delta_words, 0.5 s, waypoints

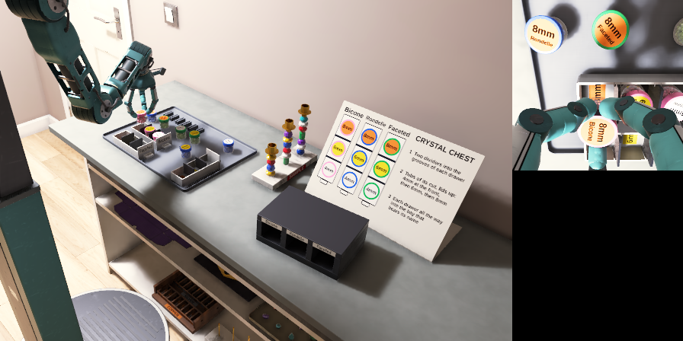R -368 782 1481, 0 100 -1, 29 -1 -96, 26, tips 0 -10 154, 10 5 153, -37 21 153. Base. Camera 1728, 2 57 82, 100 -3 0

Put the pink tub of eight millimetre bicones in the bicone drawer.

R right 1 down 7 tipaway 0 close 15t500502499i498499499m509494498 B500500500
